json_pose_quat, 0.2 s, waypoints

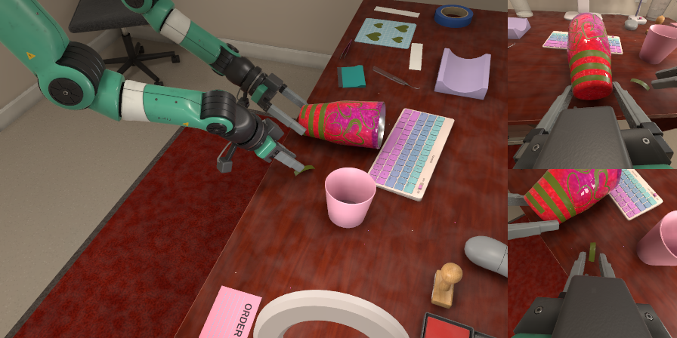R 433 -17 42, 49 38 -79, 61 -79 0, 26. L 438 131 36, 85 -23 -48, -19 -97 14, 76. Base. Camera 538 -650 675, -21 67 -71, 97 23 -7
{"right": {"position": [0.433, -0.017, 0.042], "rotation": [0.108, -0.895, -0.305, -0.308], "gripper": 0.026}, "left": {"position": [0.438, 0.131, 0.036], "rotation": [0.107, 0.858, -0.049, 0.500], "gripper": 0.076}, "base": [0.000, 0.000, 0.000]}

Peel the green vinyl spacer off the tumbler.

{"left": {"position": [0.438, 0.130, 0.036], "rotation": [0.108, 0.858, -0.050, 0.500], "gripper": 0.067}}
